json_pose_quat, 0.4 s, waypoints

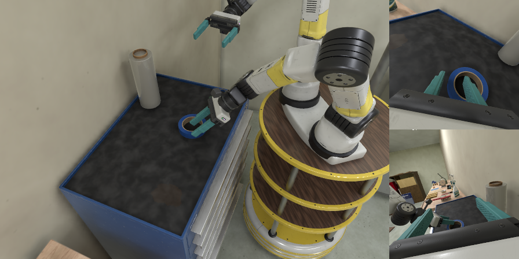R 451 -236 265, 71 69 -13, 70 -72 1, 110. L 575 -16 47, 74 -10 -67, -14 -99 0, 48. Camera 713 698 819, -13 -67 -73, -97 24 -5
{"right": {"position": [0.451, -0.236, 0.265], "rotation": [0.245, -0.694, -0.286, -0.614], "gripper": 0.110}, "left": {"position": [0.575, -0.016, 0.047], "rotation": [0.029, 0.911, -0.064, 0.406], "gripper": 0.048}}

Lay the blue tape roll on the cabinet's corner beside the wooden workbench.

{"right": {"position": [0.450, -0.237, 0.265], "rotation": [0.245, -0.693, -0.286, -0.614]}, "left": {"position": [0.584, -0.018, 0.022], "rotation": [0.029, 0.910, -0.063, 0.408]}}
